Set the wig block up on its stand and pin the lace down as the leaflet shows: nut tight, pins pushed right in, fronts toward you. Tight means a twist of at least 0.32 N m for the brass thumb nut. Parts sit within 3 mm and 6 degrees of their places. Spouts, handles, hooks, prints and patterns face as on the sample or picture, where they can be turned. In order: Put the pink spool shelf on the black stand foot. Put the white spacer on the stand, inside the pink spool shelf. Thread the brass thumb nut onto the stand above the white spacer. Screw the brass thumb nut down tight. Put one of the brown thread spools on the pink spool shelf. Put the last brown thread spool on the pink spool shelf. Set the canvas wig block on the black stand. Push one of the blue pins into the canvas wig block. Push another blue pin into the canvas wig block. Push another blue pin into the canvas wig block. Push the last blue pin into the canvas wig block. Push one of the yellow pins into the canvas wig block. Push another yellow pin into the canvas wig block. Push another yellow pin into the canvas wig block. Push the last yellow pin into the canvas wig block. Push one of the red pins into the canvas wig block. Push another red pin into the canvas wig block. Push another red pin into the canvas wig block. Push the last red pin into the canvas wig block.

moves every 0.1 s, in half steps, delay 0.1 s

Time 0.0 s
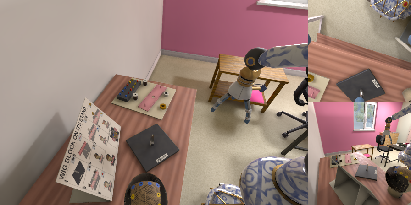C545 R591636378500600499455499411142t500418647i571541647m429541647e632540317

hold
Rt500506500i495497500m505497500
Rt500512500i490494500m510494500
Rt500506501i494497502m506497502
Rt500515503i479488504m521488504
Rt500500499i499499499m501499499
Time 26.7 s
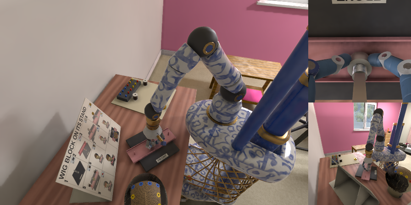C545 R505696369501600500400501495028t500478645i519511645m481511646e543563383

hold
Rt500507497i489495495m512495495
Rt500502499i496498499m504498499
Rt500499500i500501500m499500500
Rt500499500i501501500m499500500
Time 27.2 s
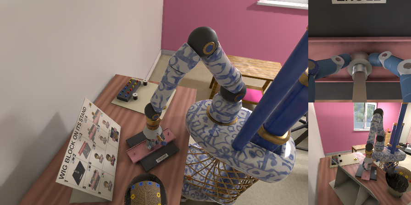C545 R505695369501600500400501495030t500477645i520511646m480512646e543562383

Rt500498500i501501500m498501500
Rt500498500i502501500m498501500
Rt500494500i505503500m494503500
Rt500490501i510506500m491505500
R500498500t500490501m492505500
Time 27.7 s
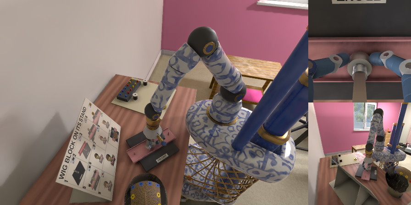C545 R505696369501600500400501495035t500474645i522513646m477513646e543563383

R500490500i506504501
R500478500
R500460500m498501500e529478499
R500446500i501500500e539470503
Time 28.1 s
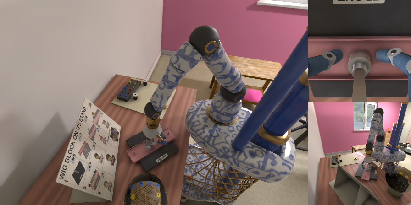C545 R505693369501600500400501495055t500465646i530518647m470518646e545561384

R501438502
R501436504500498500500
R503434510500492500500
R505434522502488499500
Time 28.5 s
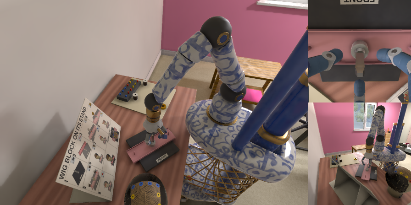C545 R505680369500600500400500494056t500464646i531518647m468518646e554555386

R509444541502488499500
R514458560499486498500
R518478580499484498500
R523500595500482500500
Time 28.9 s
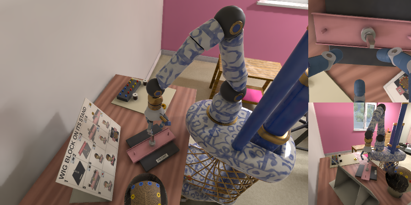C545 R507668378500600500401500484056t500464646i531518647m468518646e564549392

R525518601500482500500
R525530603502482499500
R524538599502482499500
R524542597502480499500
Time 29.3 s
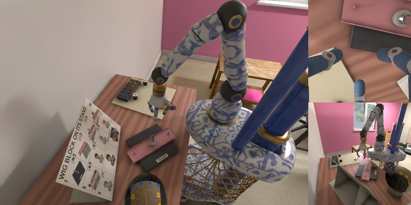C545 R512672402500600499405500469056t500464646i531518647m468518646e565548401

R524546597502480499500
R525546595500482500500
R525546595500482500500
R522546592502482499500
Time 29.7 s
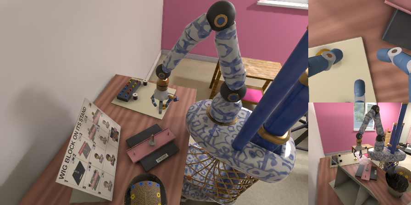C545 R517681421500600499410500457056t500464646i531518647m468518646e561551409

R518542578503484501500
R514534560503488501500
R509524537502492499500
R504518520
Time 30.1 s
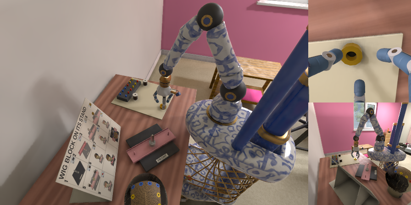C545 R521691439500600499416500446056t500464646i531518647m468518646e555557423

R502510506
hold
hold
hold
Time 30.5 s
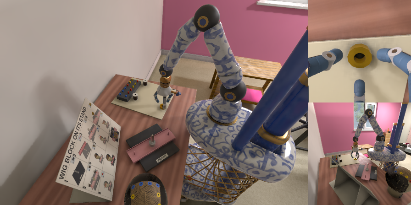C545 R521693440500600499416500446056t500464646i531518647m468518646e555558423

R500506500
R500514500
R498522501
R498528501501498502500
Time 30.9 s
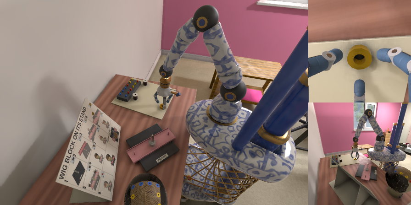C545 R521695440501600499416500446056t500464646i531518647m468518646e552559424

R500526500
R502516499500500500500
R502508499
R500502500
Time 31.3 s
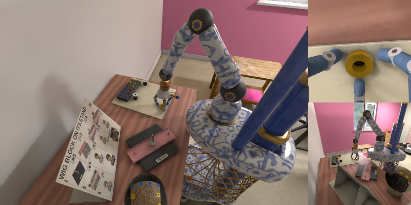C545 R521700440500600500416500445056t500464646i531518647m468518646e550562426

hold
hold
Rt500502500i498499500m502499500
Rt500508500i493496500m507496500
Rt500512500i490494500m510494500
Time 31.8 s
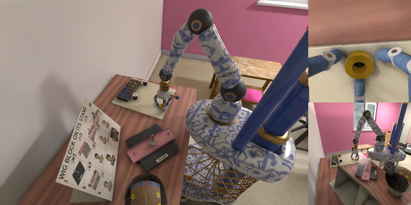C545 R521700440500600500416500445054t500465646i531518647m469518646e550562426

Rt500512500i490494500m510494500
Rt500505500i491495500m509495500
Rt500501500i499499500m501500500
Rt500511495i485492493m514492493
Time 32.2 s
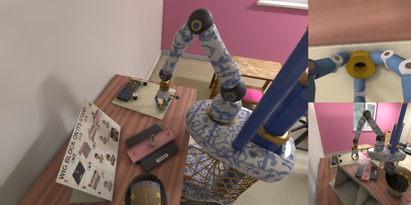C545 R521700440500600500416500445037t500474647i523513648m477514647e550562426

R500500500t500523489i472484483m527485484
R500490500t500530483i464480474m535480475
R499480498500498500500
R500478492500490500500t500528485m533481477
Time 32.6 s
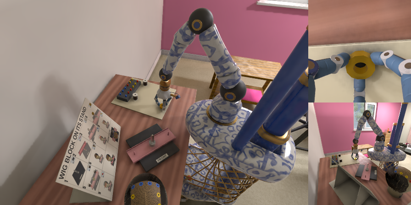C545 R521698440500600500416500445033t500477646i522513647m478512646e550561426

R497480482500480500500t500527485
R493480471500466500500i465479474
R490480461500454500500
R488478454500442500500
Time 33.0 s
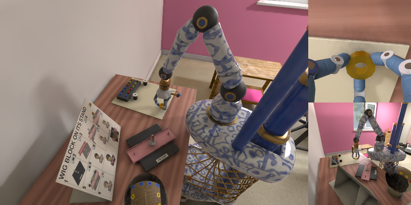C545 R520694435500600500429500430033t500477645i522513646m478512646e553558423

R486476448500436500500
R485474446500434500500
R487474445500432500500
R488472447497432499500
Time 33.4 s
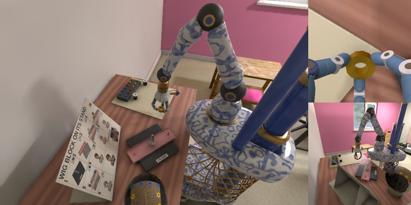C545 R517688422500600500477500403033t500477645i522513646m478512646e557554418

R488470447497434499500e516488483
R486468448500434500500
R486468448500434500500m534482477
R487466450498434501500
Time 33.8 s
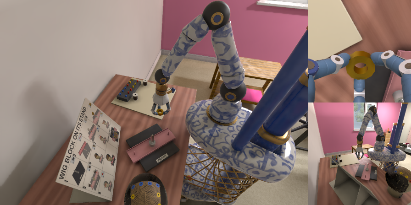C545 R514681411501600500527500404033t500477645i522513646m478512646e561552414

R489466451498432501500
R489466449500432500500
R486468448500434500500
R486470448500434500500
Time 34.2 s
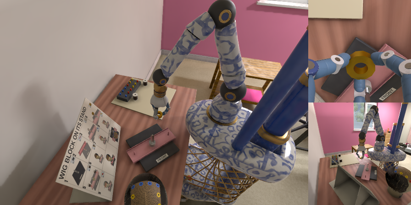C545 R512675401500600500567500426033t500477645i522513646m478513646e563550412

R488474447497432499500
R487480443497432499500t500527486i466478474m534482477
R484486442500434500500
R486492440500434500500
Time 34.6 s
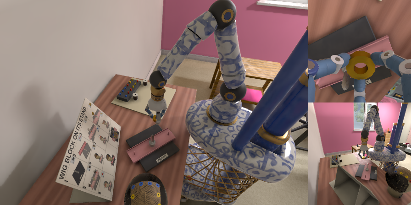C545 R509670389501600500595499468033t500477646i522513646m478513646e563550411

R486498440498434501500
R484502442498436501500
R487506445500440500500
R490506455500450500500
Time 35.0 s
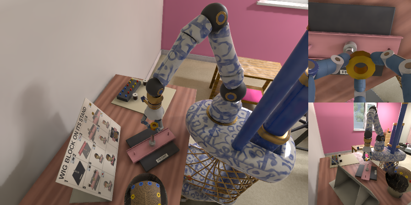C545 R506670376501600500599499517033t500477646i522513646m478513646e557553411

R491506465498460501500
R495510478498476501500
R497510490500488500500
R499506498
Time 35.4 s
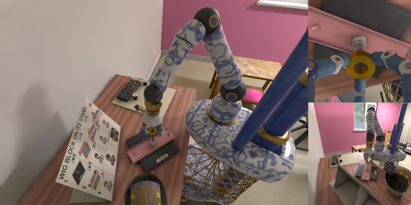C545 R504672369501600500591499542033t500477646i522513646m478513646e550557411

R500502500
hold
hold
R500506500
R500514500
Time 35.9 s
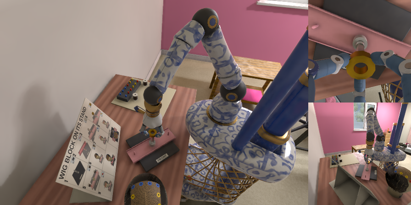C545 R504672369501600500590499543033t500477646i522513646m478513646e550557411

R500520500
R502524499
R500534500
R500544500
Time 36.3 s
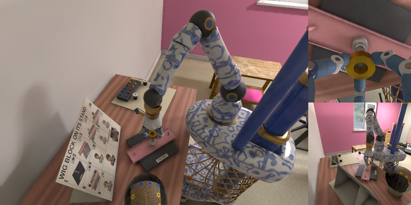C545 R504677369501600500591499543033t500477646i522513646m478513646e547559411

R500546500
R500542500
R502532499
R502520499
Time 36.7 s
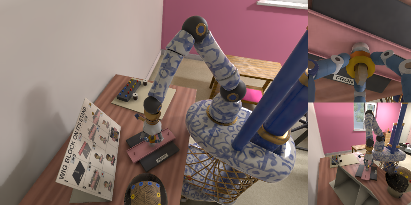C545 R504687369501600500591499542033t500477646i522513646m478513646e541564409

R500508500
hold
hold
R500500500500522500500
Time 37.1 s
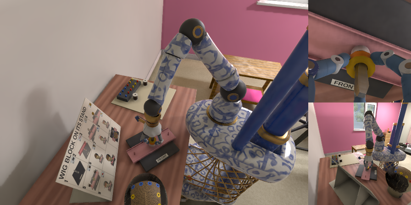C545 R504689369501600501591499542033t500477646i522513646m478513646e539565409

R500500500500548500500
R500500500500576500500
R499500503500600500500e512486465
R499500503500610500500
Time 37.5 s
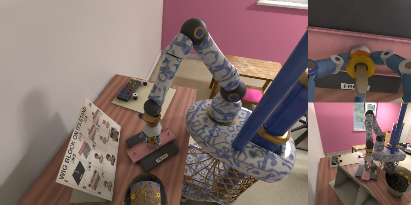C545 R504690369501600500600499499033t500477646i523512646m479513646e541563403

R501500502500610500500t500526486i464480473
R501500502500612500500
R501500502500610500500
R501500502500610500500
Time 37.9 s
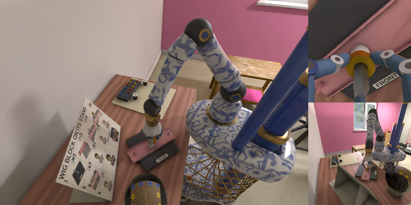C545 R504690369501600500573499432033t500477646i522512646m479513646e543561398

R503500501500612500500
R503500501500612500500
R503500501500610500500
R503500501500610500500
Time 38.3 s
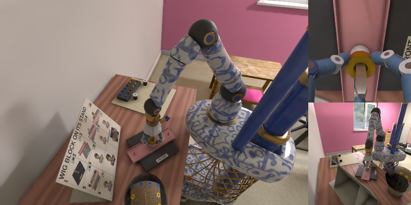C545 R504690370501600499487499401033t500477646i522513646m479513646e546560390

R502500499500612500500e512496459
R502500499500612500500
R502500499502610499500
R502500499500610500500
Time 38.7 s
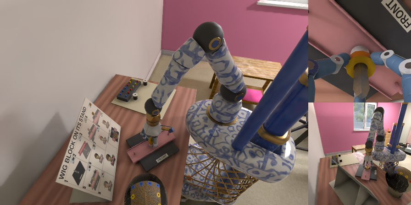C545 R505690370500600499417500444033t500477646i522513646m479513646e548559382

R502500499500612500500
R501500497500612500500
R501500497500612500500
R501500497500614500500
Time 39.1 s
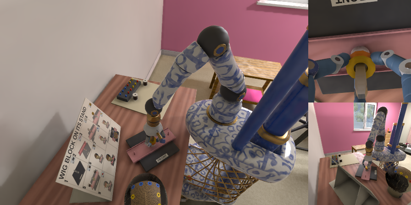C545 R505690369500600499401500515033t500477646i522513646m479513646e550559376

R499500498500612500500
R499500498500610500500
R499500498500610500500
R499500498500612500500
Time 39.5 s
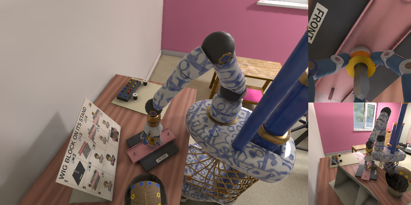C545 R505690369500600499455501589033t500477646i522513646m479513646e553561367

R497500499500612500500
R497500499500612500500e512518452
R498500501502612499500
R498500501502612499500
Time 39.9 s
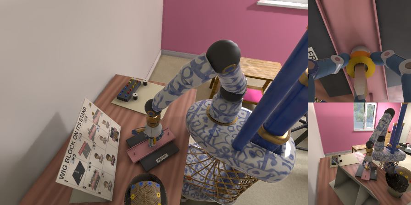C545 R504690369500600500528500596033t500477646i522513646m479513646e554564360

R498500501500610500500
R499500503500610500500
R499500503500612500500
R499500503500612500500
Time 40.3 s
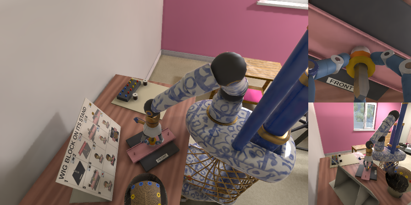C545 R504690369501600500594499533033t500477646i522513646m479513646e557569350

R499500503500606500500
R499500503500564500500
R501500502500522500500
hold
